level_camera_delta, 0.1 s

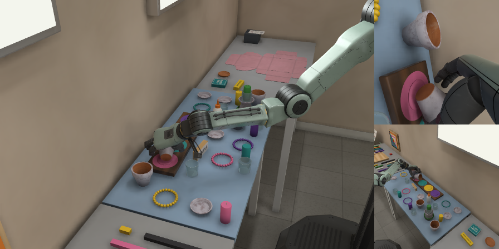R -88 813 1137, -3 79 61, -100 0 -5, 94, tips 20 -1 149, 31 113 150, 8 113 150, -14 48 80. Base. Camera 1699, 0 52 85, 100 1 0

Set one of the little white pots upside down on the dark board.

R500504499508500501501t500501500i500500500m500500500r500500500 B500500500
